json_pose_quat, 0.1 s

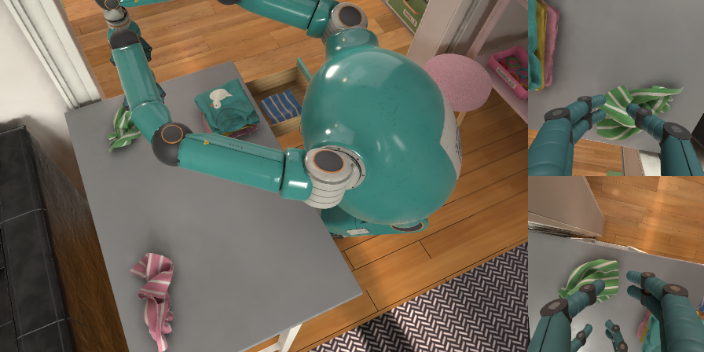R 685 -120 843, -1 -2 -100, -65 -76 2, 30, tips 0 -24 145, 12 23 147, -12 23 146. L 616 -2 802, 0 0 -100, 70 71 0, 28, tips 0 23 145, 12 -22 146, -12 -22 147. Base. Camera 164 685 1740, 8 -49 -87, -98 -19 2
{"right": {"position": [0.685, -0.120, 0.843], "rotation": [0.013, 0.937, -0.350, 0.001], "gripper": 0.030, "thumb": [0.000, -0.024, 0.145], "index": [0.012, 0.023, 0.147], "middle": [-0.012, 0.023, 0.146]}, "left": {"position": [0.616, -0.002, 0.802], "rotation": [0.001, 0.378, 0.926, -0.001], "gripper": 0.028, "thumb": [0.000, 0.023, 0.145], "index": [0.012, -0.022, 0.146], "middle": [-0.012, -0.022, 0.147]}, "base": [0.000, 0.000, 0.000]}

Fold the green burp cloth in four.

{"right": {"position": [0.685, -0.120, 0.842], "gripper": 0.029, "index": [0.012, 0.023, 0.146]}, "left": {"position": [0.619, -0.006, 0.788], "rotation": [-0.002, 0.305, 0.952, -0.004]}}
